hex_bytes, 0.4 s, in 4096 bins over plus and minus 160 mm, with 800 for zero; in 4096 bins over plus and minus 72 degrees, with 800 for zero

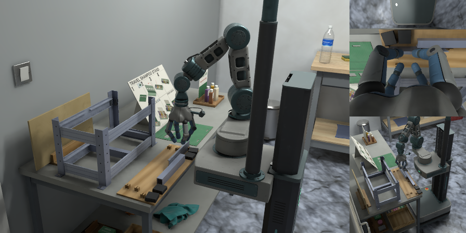R 36 691 1447, 0 100 0, -94 0 -34, 37, tips 0 -28 158, 28 0 157, 0 28 157, -28 0 157. Base. Camera 791, 1 38 93, 100 -1 0

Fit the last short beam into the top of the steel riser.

80080781F80380B7FCC52800800800800800800800800800800800800800800800
